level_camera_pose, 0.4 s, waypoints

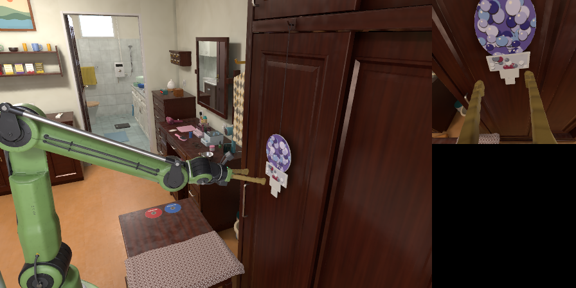R 156 527 972, 82 34 45, 50 -7 -86, 96. Camera 1782, 0 37 93, 100 0 0
R539632493582534545550493414096

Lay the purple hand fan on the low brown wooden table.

R545642492590517541542499409096
